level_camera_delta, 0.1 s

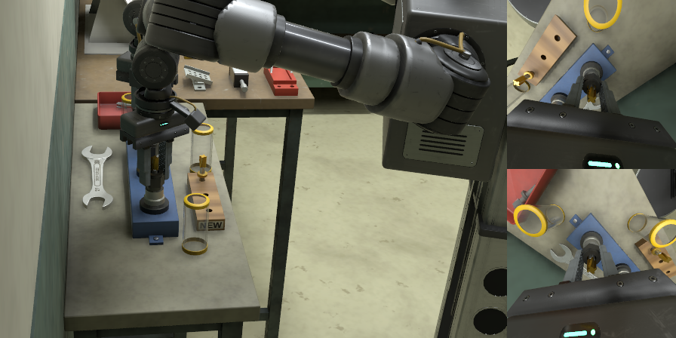R -163 687 1449, 0 100 0, 94 0 -35, 30. L -123 685 1212, 0 100 0, -74 0 -67, 29. Base. Camera 786, 3 48 88, 100 -7 0

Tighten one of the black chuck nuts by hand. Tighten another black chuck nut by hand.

R500500500499500501470 L500500500500500500471 B500500500
